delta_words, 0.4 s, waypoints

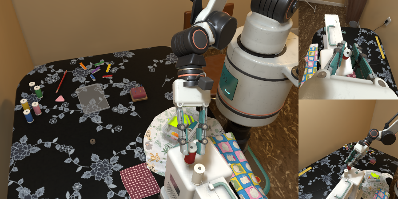R 111 563 416, 2 66 -75, -100 0 -3, 26. Camera 942, 1 70 71, 100 -1 0

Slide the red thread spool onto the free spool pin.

R down 26 tipaway 0 close 26
